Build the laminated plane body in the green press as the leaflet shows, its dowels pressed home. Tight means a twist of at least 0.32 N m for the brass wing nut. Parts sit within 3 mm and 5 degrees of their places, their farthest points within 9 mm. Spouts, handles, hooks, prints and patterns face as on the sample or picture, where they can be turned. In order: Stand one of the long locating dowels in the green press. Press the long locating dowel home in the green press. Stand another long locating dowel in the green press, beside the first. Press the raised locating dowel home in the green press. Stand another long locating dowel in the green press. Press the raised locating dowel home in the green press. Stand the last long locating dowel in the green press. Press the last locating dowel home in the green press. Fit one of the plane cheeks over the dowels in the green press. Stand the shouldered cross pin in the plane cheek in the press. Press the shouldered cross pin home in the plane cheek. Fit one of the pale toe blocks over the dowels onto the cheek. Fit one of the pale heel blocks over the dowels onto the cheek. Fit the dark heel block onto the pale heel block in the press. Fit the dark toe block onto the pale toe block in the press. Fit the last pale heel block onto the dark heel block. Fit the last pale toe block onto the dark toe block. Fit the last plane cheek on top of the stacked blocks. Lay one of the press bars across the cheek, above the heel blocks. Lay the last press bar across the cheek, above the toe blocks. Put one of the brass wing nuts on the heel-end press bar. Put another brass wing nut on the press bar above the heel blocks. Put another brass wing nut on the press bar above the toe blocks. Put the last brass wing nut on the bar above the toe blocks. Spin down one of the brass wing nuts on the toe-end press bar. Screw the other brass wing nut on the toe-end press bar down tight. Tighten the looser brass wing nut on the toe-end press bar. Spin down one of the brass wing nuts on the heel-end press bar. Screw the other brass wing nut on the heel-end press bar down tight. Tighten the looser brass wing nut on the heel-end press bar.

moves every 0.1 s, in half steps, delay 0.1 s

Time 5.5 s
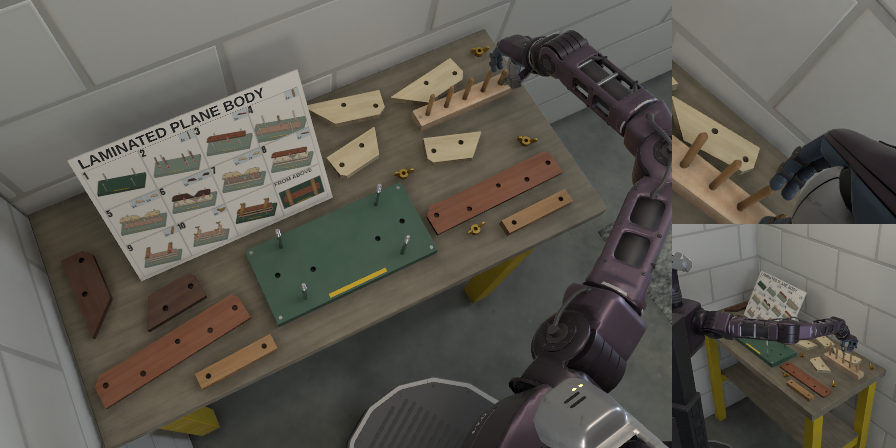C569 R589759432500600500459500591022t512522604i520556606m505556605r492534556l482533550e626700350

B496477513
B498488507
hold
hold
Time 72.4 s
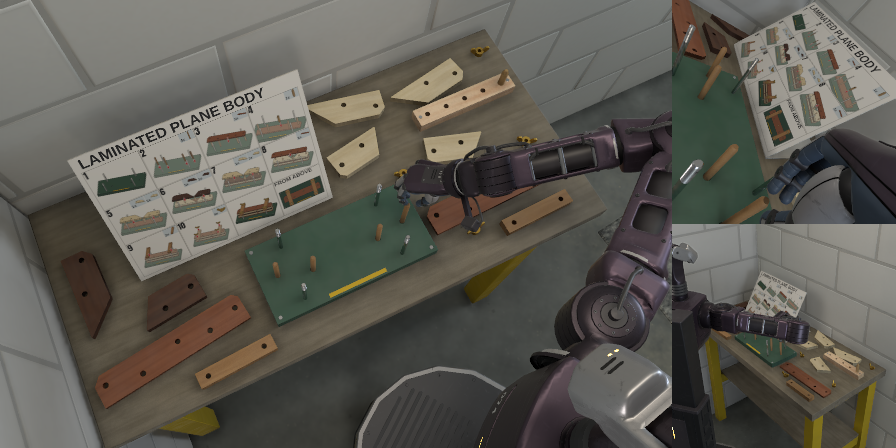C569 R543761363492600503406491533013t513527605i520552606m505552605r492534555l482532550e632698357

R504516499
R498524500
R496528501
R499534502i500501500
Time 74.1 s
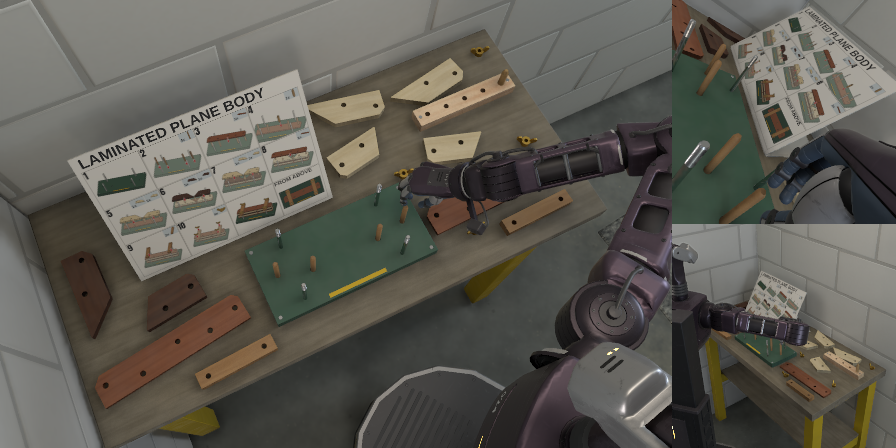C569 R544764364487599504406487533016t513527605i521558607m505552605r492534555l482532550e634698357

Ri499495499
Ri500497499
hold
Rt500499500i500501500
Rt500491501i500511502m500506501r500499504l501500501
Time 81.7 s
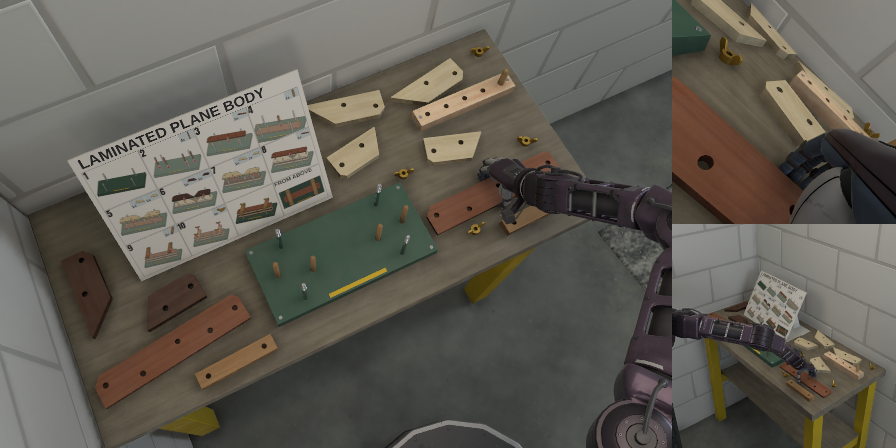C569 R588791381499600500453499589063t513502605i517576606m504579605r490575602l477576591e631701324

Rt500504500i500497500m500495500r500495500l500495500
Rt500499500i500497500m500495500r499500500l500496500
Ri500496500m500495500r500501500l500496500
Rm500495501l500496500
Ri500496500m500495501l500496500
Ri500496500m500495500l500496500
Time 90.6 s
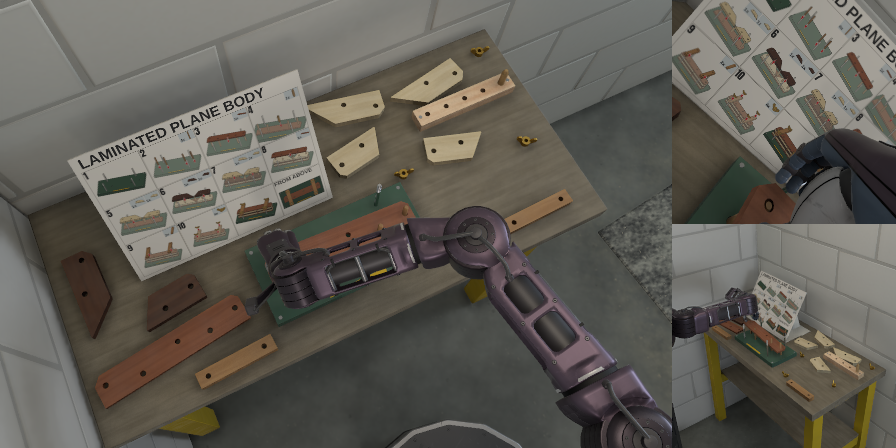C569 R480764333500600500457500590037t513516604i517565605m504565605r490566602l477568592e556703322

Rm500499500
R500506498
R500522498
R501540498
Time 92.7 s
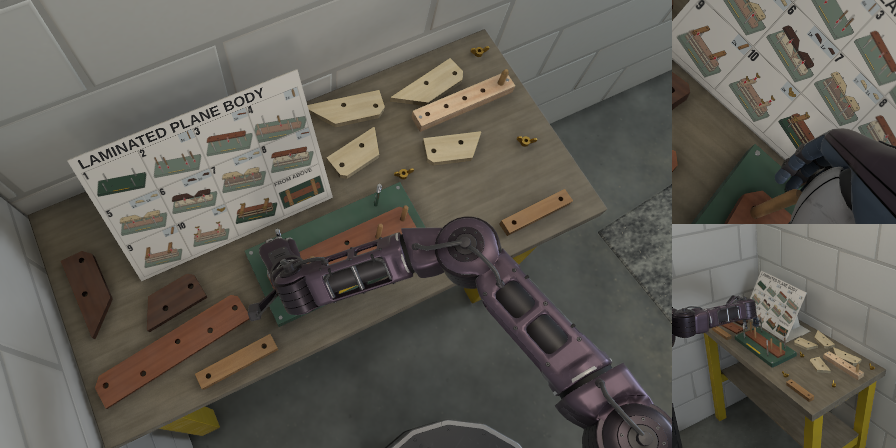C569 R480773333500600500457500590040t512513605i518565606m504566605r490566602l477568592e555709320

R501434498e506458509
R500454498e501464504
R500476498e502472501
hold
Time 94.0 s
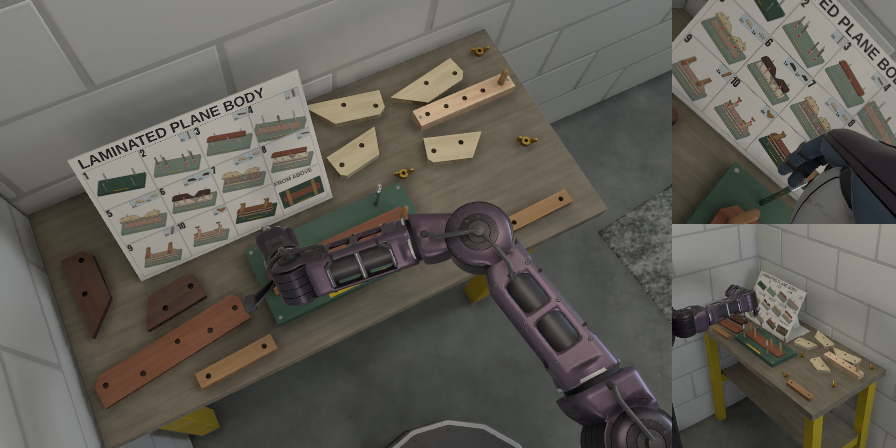C569 R480760333500600500457500590062t512503605i518579606m504575606r490551594l479558590e555699322

hold
Rl500499486
Rt500499500r500500497
Rl501500498
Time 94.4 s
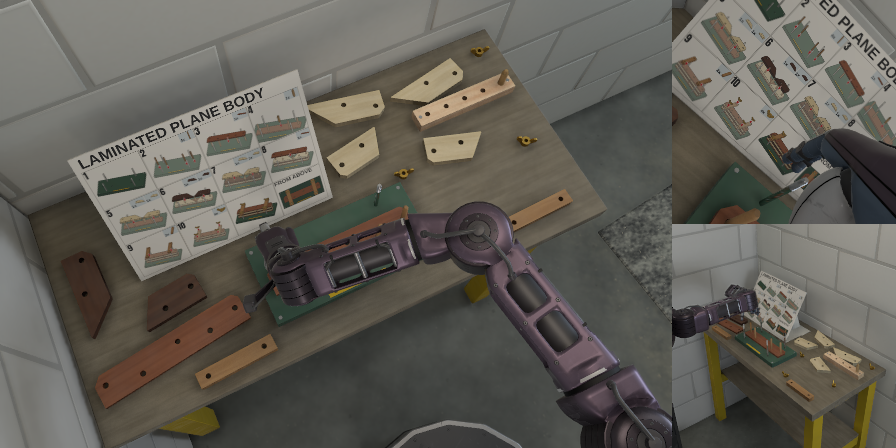C569 R480760333500600500457500590081t513490603i520589604m505589605r492534557l482532554e555699322

Rr500500499
R504498499t500508501i500495501m500495500l500501497
R520500506t500505501i500495501
R541500515t500509501i500490501m500490500
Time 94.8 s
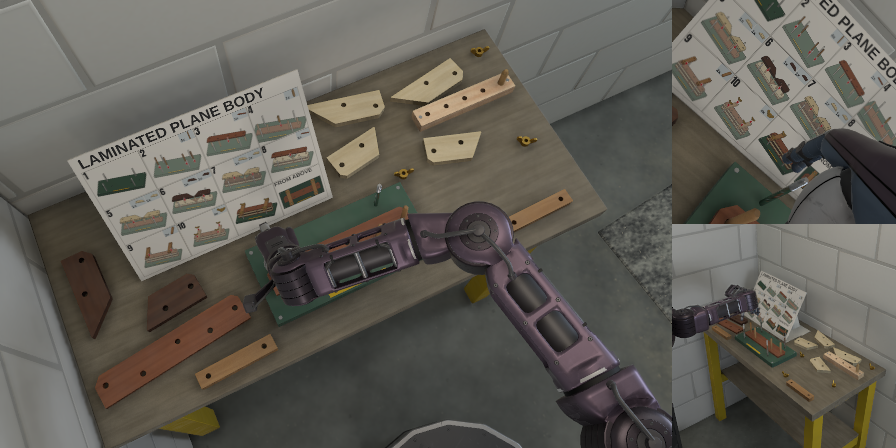C569 R480760333500600500457500590081t513493604i520585606m505587605r492534556l482533551e557699322

R564502528t500513500i500492499m500488500
R582502536m500488500
R596504541t500511500i500494499m500488500
R601502544t500512500i500490500m500488500
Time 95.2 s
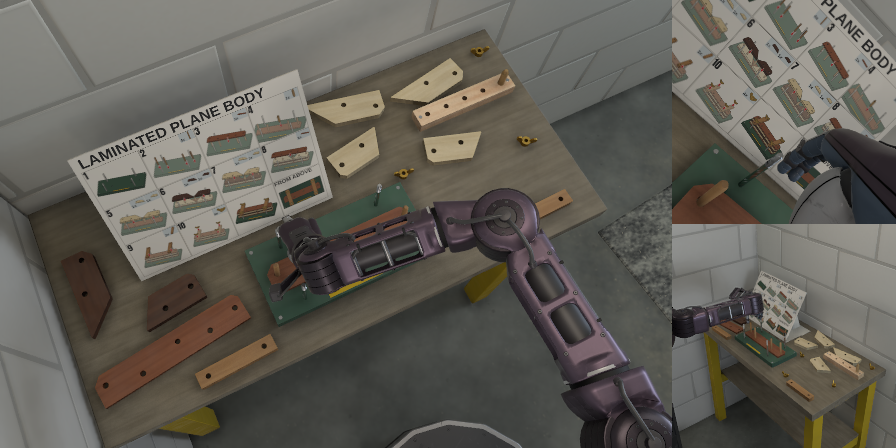C569 R491761338500600500457500590058t513505605i519575606m505575605r492534555l482533550e567699327

R603502544t500513500i500488500m500488500e604490525
R601500544i500489500m500495500
R601500544t500503500i500495500m500494500
R601498546t500502500i500495500
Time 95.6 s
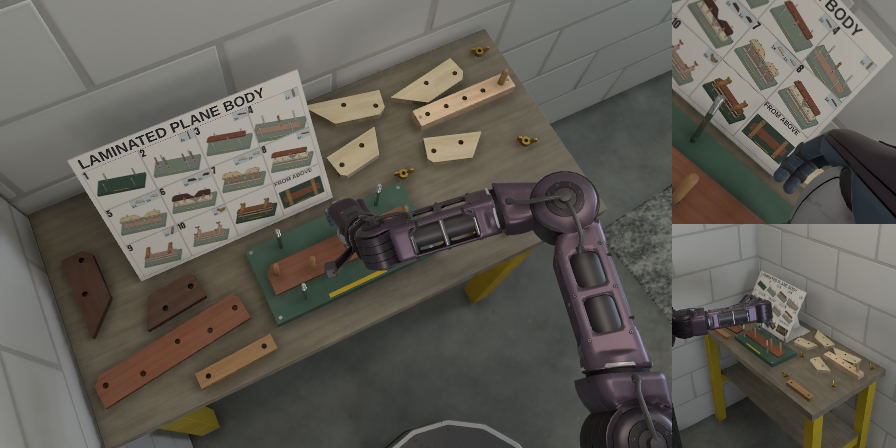C569 R515761349500600500457500590031t513519605i519562606m505562605r492534555l482533550e593698333

R603498546500498500500t500503499i500497499m500496499
R601500544t500502500i500497500m500499500
R601502546t500507499i500496499m500496499r500500499
R601504544t500499500i500501500m500500501r499500500
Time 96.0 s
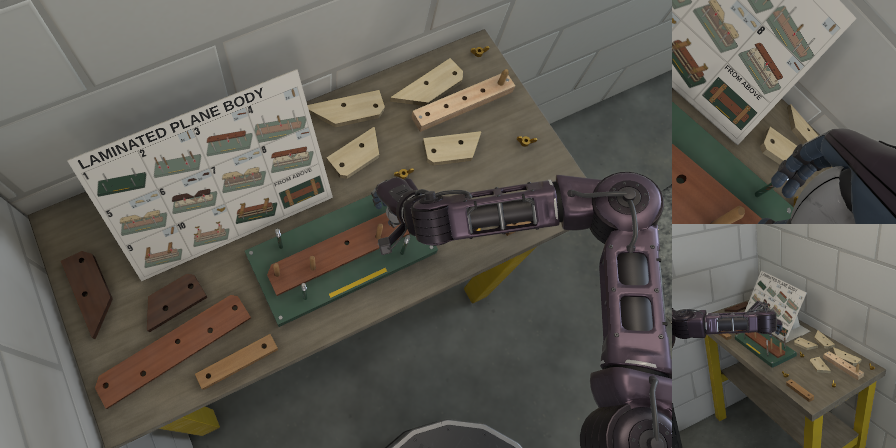C569 R533761358500600500456500590026t513521604i519559605m505559605r492534555l482533550e609698332

R599506545i501500500r500500501
R599508545m500502500r500500501
R599510547
R599512545
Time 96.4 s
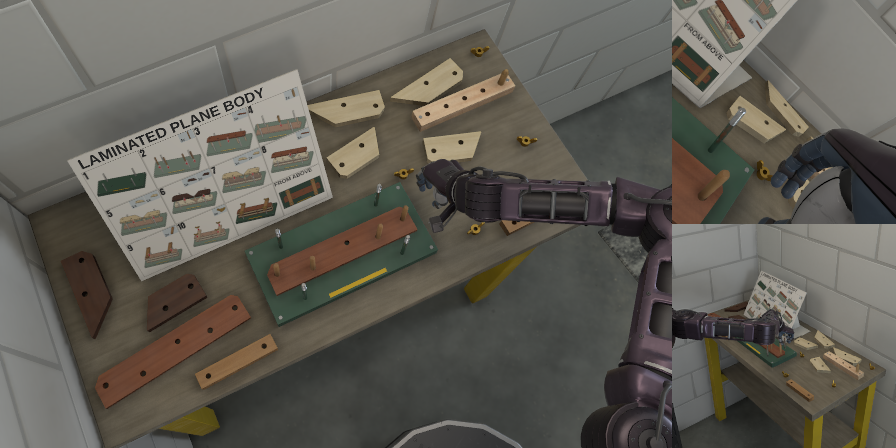C569 R554762367500600500456500590026t513520604i520559605m505558606r492534556l482533550e626699327

R594512542
R583510538
R562508529
R541506519
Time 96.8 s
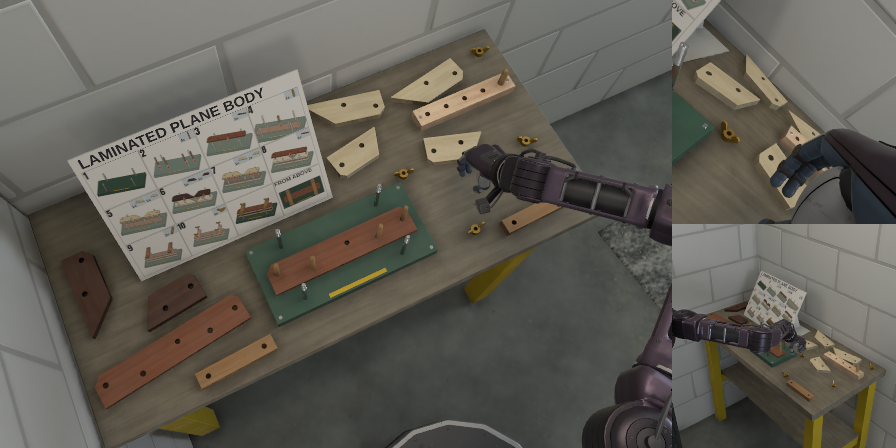C569 R573765376500600500456500590026t513520604i520558605m505559605r492534556l482533550e637699321

R518502508
R504500501
hold
hold
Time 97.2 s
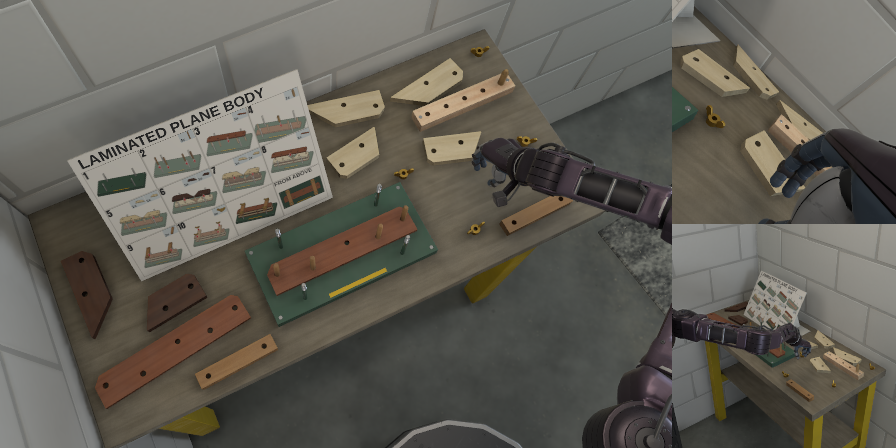C569 R578766379500600500456500590026t513520604i520558605m505559605r492534556l482533550e639698319

hold
hold
R498500499
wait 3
B501498500
B502491500
R498500499 B504482500
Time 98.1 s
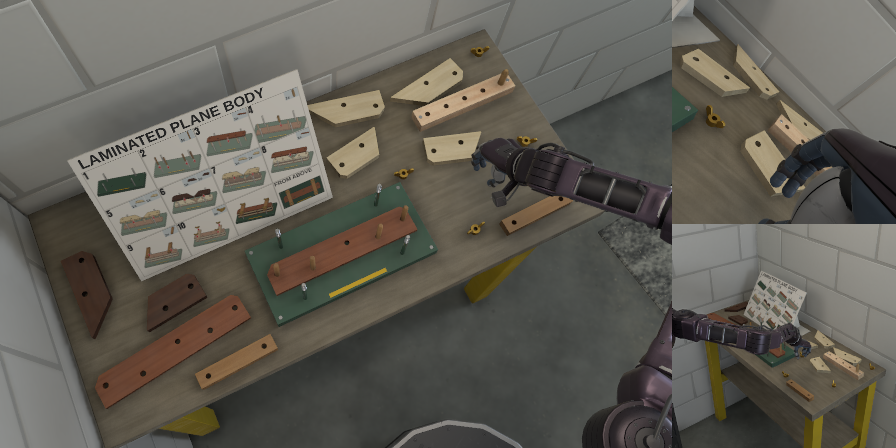C569 R578766379500600500456500590026t513520604i520558605m505559605r492534556l482533550e639698320

B506472500
B508464500
B510456500
B511451499
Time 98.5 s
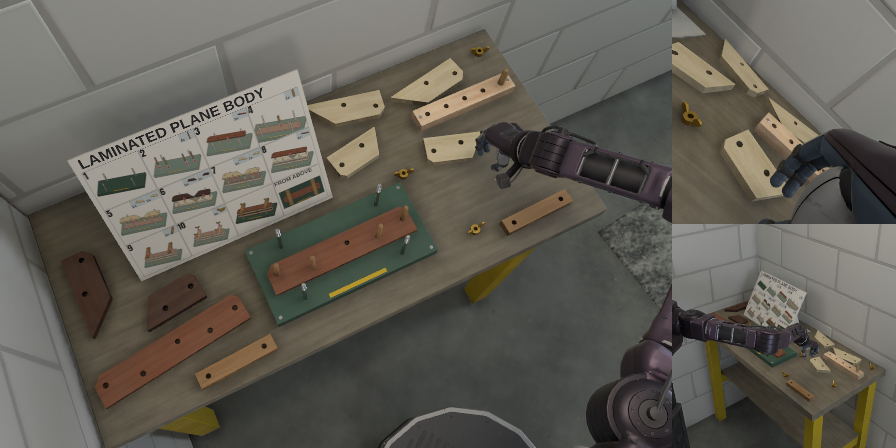C569 R581766389500600500456500590026t513520604i520558605m505559605r492534556l482533550e642698330

B512448499
B513446500
B513445500
B512447500
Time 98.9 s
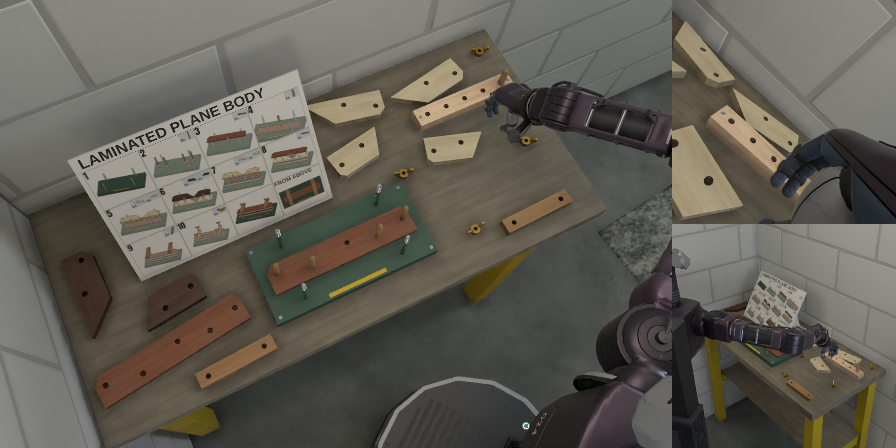C569 R588766411500600500456500590026t513520604i520558605m505559605r492534556l482533550e649698352

B511450499
B510455499
B509462500
B507469500
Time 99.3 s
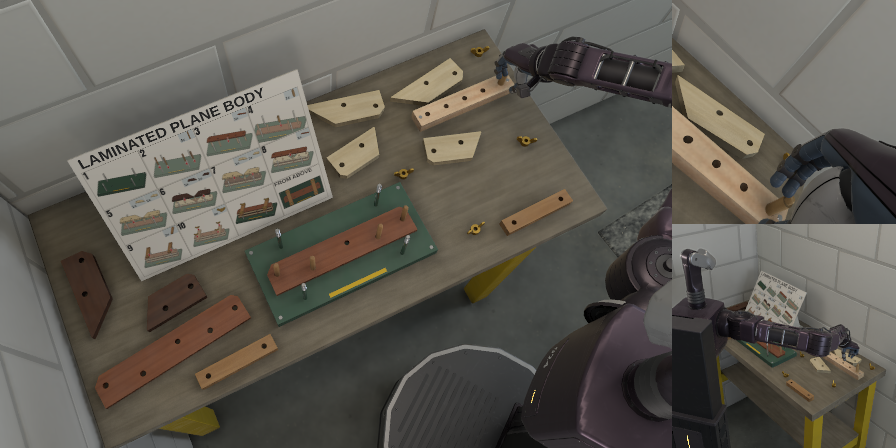C569 R594766433500600500457500590026t513520604i520558605m505559605r492534556l482533550e655698373

B505477500
B503487500
hold
hold
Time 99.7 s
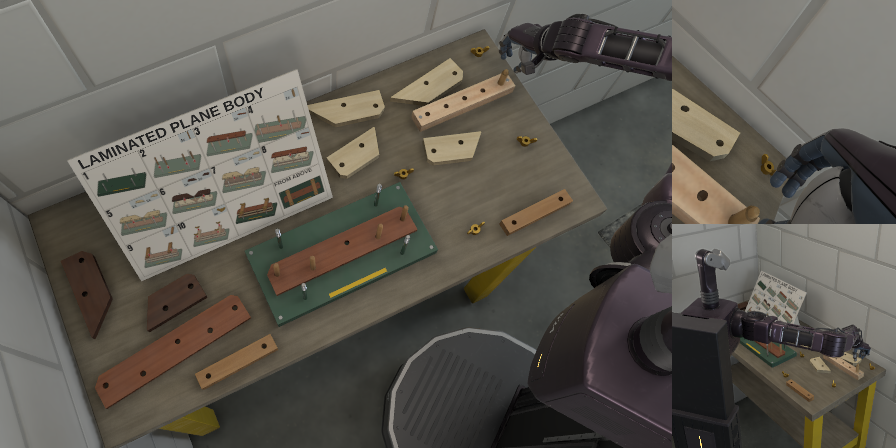C569 R597766443500600500457500590026t513520604i520558605m505559605r492534556l482533550e658698383

hold
hold
hold
hold
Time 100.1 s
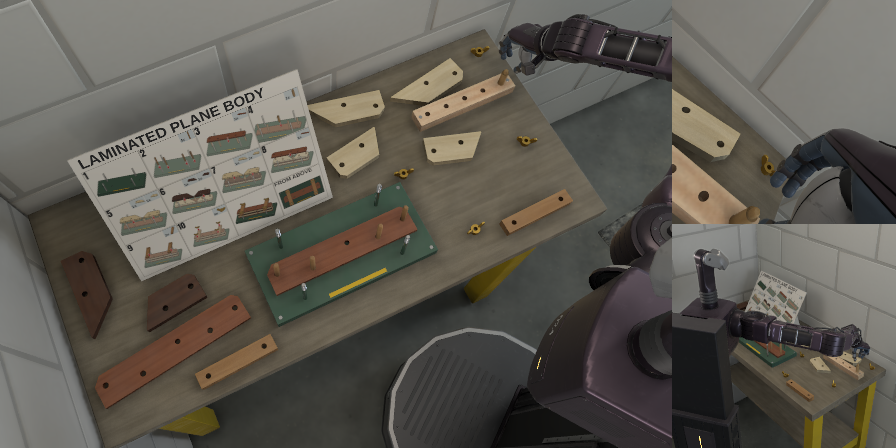C569 R597766443500600500457500590026t513520604i520558605m505559605r492534556l482533550e658698383

hold
hold
R498518500
R497538505
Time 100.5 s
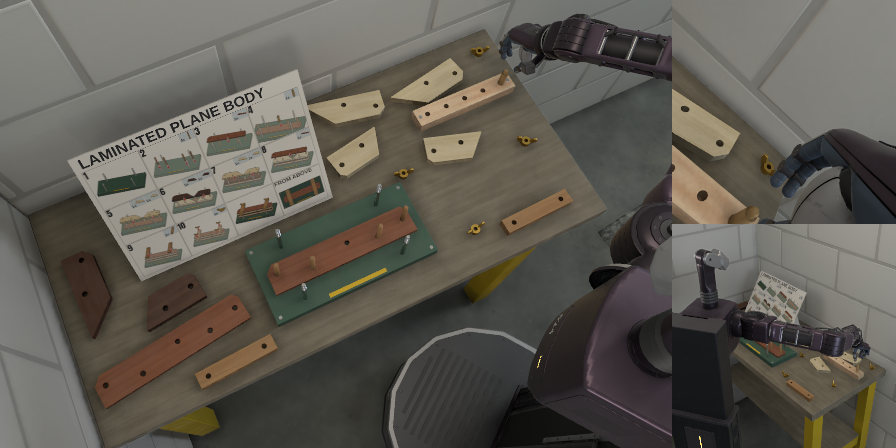C569 R597766443500600500457500590026t513520604i520558605m505559605r492534556l482533550e658698383

R497548503
R496544501
R498538499
R498530499
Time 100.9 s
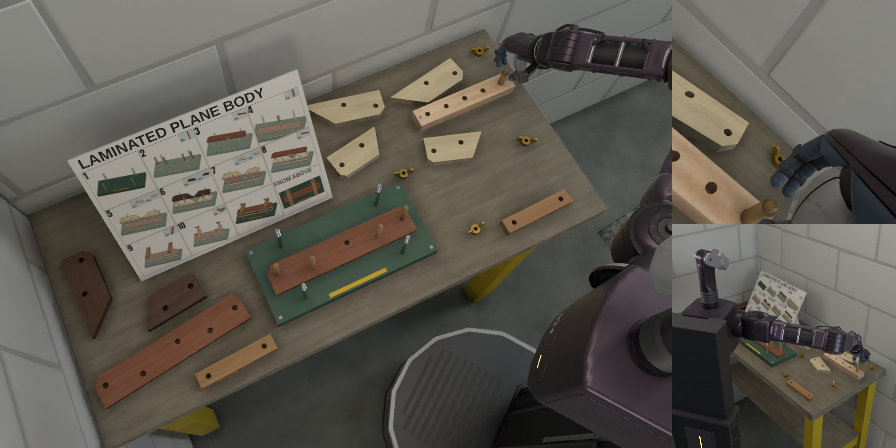C569 R597775444500600500456500590026t513520604i520558605m505559605r492534556l482533550e654699386

R500518498
hold
hold
Rt500504500i499495500m500495500
hold
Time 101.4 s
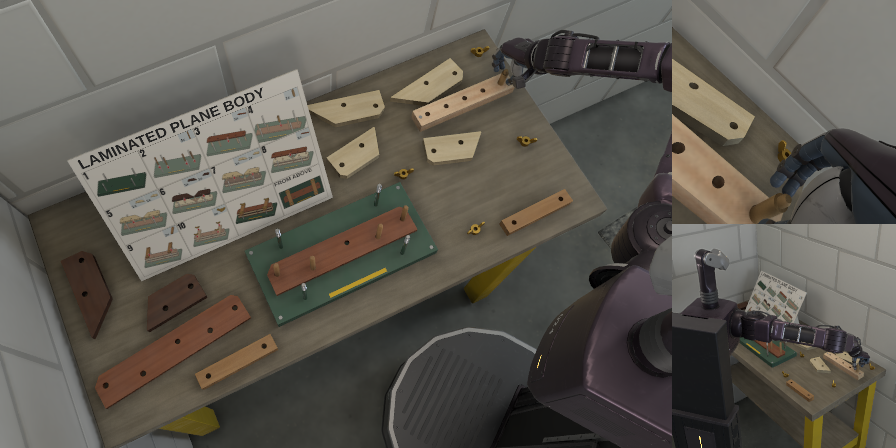C569 R597779444500600500456500590026t513520604i520558605m505559605r492534556l482533550e652700387

Ri500495500
Rt500504500i500495500m500495500
Ri500495500m500495500
Rt500503500i500495500m500495500
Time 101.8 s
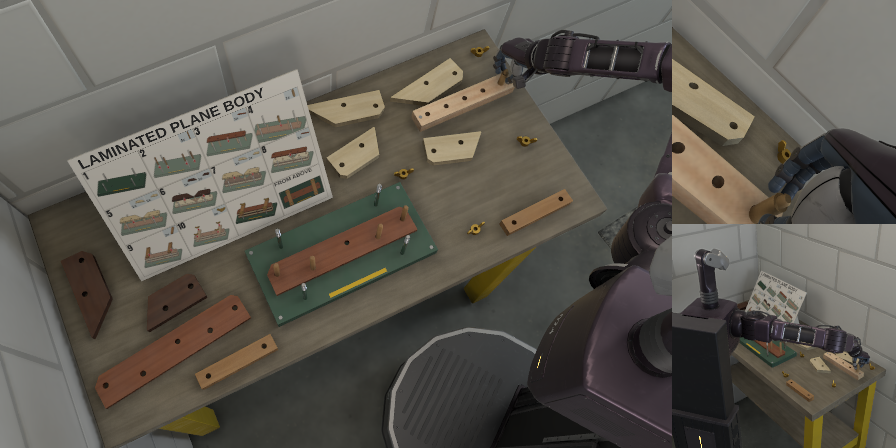C569 R597779444500600500457500590017t513524604i520553605m505554605r492534556l482533550e652700387

Rt500503500i500495500m500495500
Rt500504500i500495500m500495500
Rt500499500i500499500m500495500
Rt500503499i499498499m500499499r500500499
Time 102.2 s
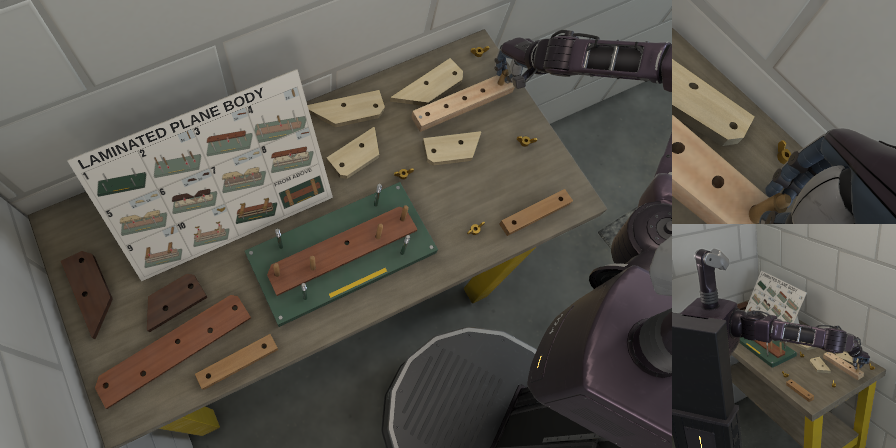C569 R597779444500600500457500590009t513526605i520548606m505548606r492534556l482533550e652700387

Rt501508497i499496498m500498498r500500498l500500499
Rt501510497r500500497l501500498
Rt500507498i500497499
Rt500506499r500500498l501500498
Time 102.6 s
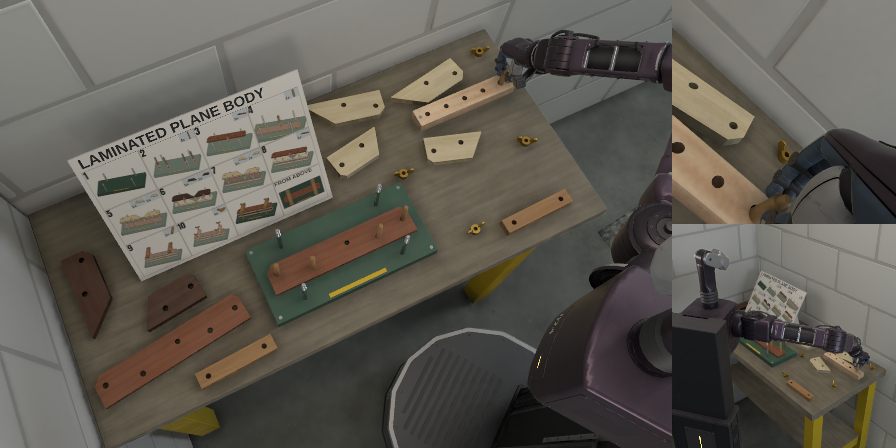C569 R597779444500600500457500590008t513527604i520547605m506547605r492534554l482533549e652700387

Rr500500498l500500498
Rt501506499r500500498l500500498
Rr500500498l500500498
Rr500500498
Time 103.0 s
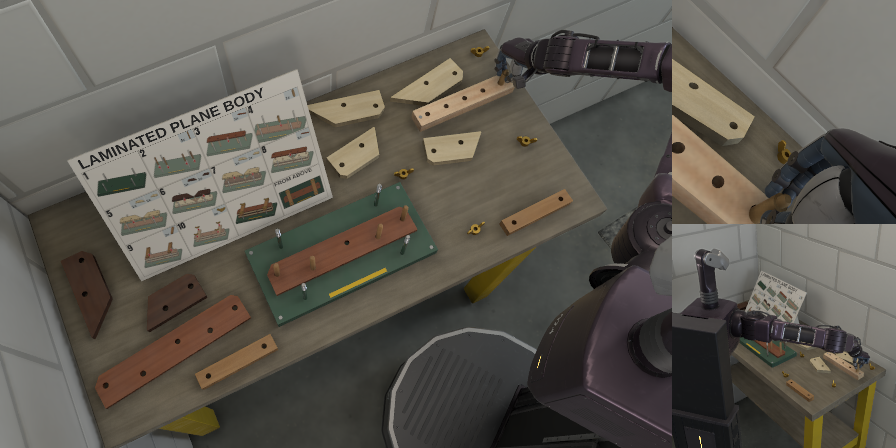C569 R597779444500600500457500590008t513527604i521547605m506548605r492534551l482533546e652700387

R499490496t501507498i499496499r500501498l500501498
R499472496m499497499
R491458488500496500500
R475454471500492500500r500501499l500501499
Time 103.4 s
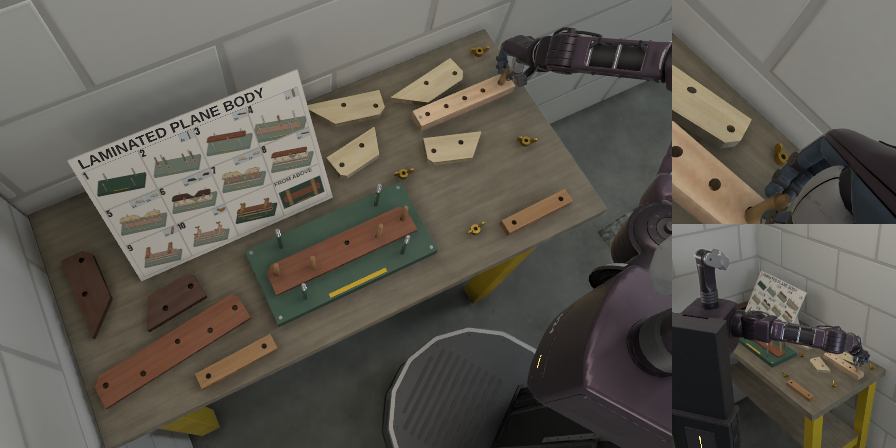C569 R597775444500600500456500590008t513527604i521547606m505548605r492534549l482534544e654699386

R455458449500488500500t501507498
R436464429500484500500r500501499
R426468419500480500500t501508498i498495498m500496498r499501499
R423470415500480500500l500500499
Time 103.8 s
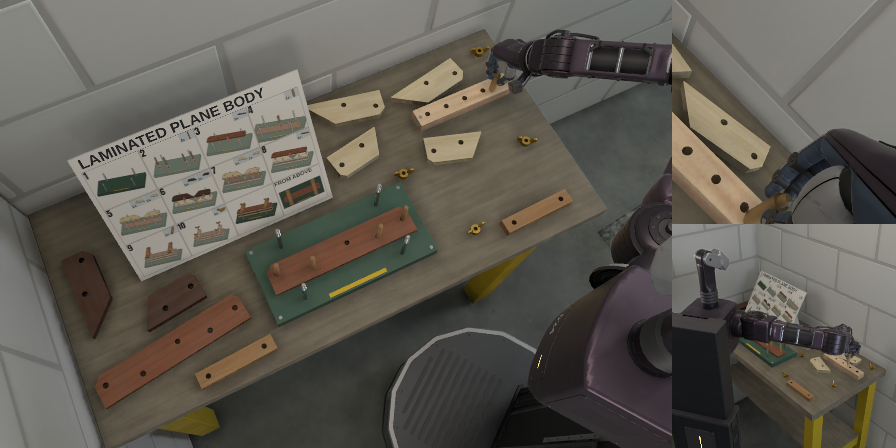C569 R587767433500600500448500585007t513527604i521547606m505548605r492535548l482535544e656698385

R423472415500480500500t501509498i498494498m500495498r500501499
R424472413500480500500
R425472415500480500500
R424470413500480500500
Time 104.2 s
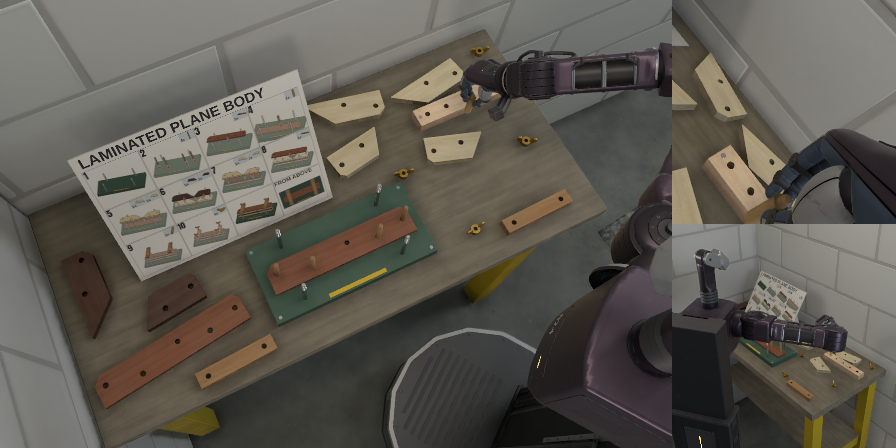C569 R572761415500600501437499577007t513527604i520547606m505547605r492536547l482535543e652698387

R425470415500480500500
R423470415498478500500
R423472415498478500500e430496527
R425472415500480500500e422492524
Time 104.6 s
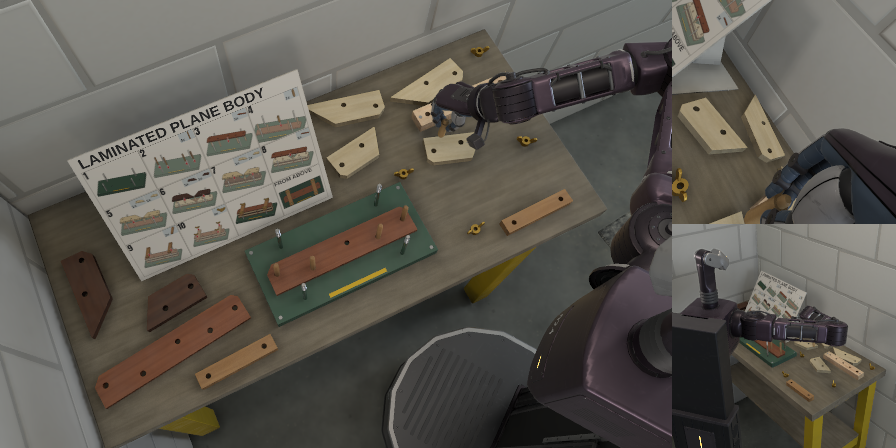C569 R556755398500600501426499567007t513527605i520547606m505547605r492536547l482535543e642699392

R425470415500480500500e413488522
R425470415500480500500
R425470415500480500500
R425472415500480500500
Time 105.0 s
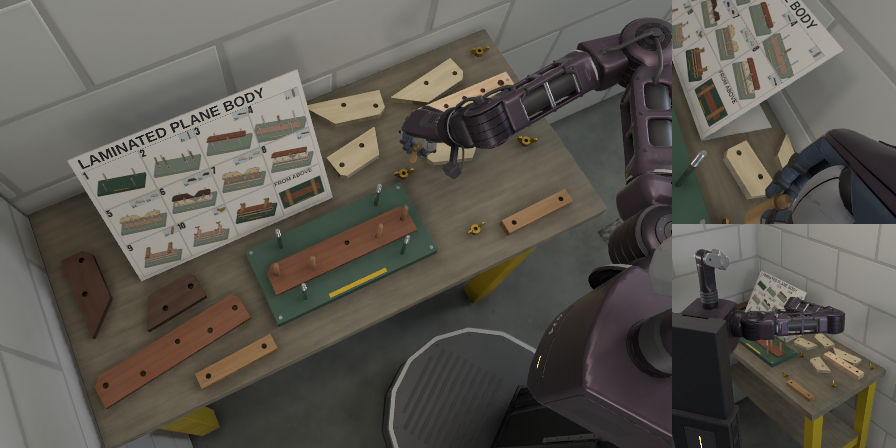C569 R541749381500600501417499556007t513527605i520547606m505547605r492536547l482535543e624697396

R427488416498480500500
R429516418498480500500e401502490
R435546425500482500500
R439566430500484500500
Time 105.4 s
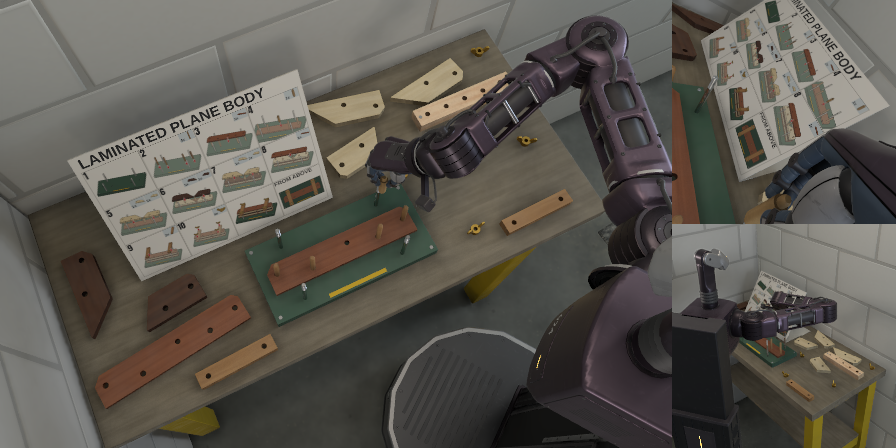C569 R526750365500600500410500544007t513527605i520547606m505547605r492536547l482535543e603696396

R446574437500486500500
R451572442500486502500
R462560453500488502500
R477546471
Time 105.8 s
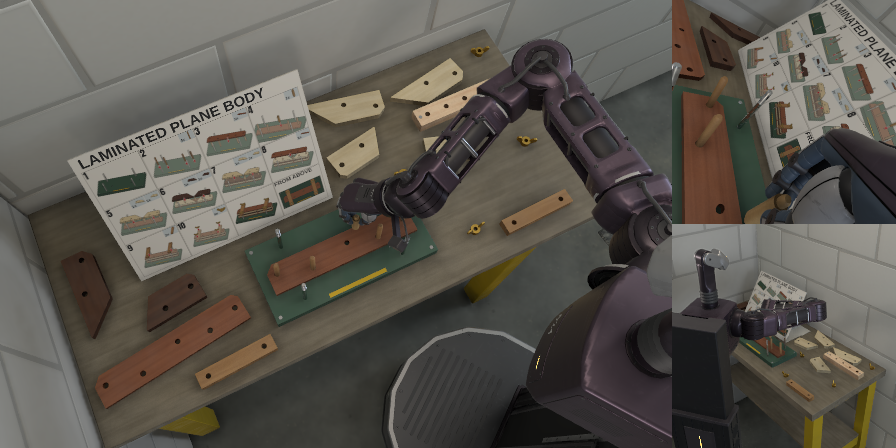C569 R515764352500600501406500535007t513527605i520547606m505547605r492536547l482535543e586704391

R491528486
R497512495
hold
hold
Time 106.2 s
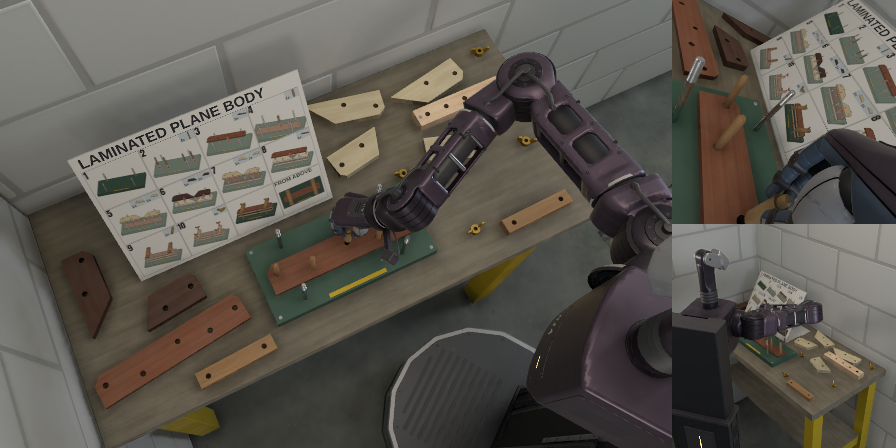C569 R513769350500600501406500533007t513527605i520547606m505547605r492536547l482535543e582708389

hold
R501500498
hold
R501506498496498501500e505496503
R500514498494498501500
R500514498494500501500
R501512496
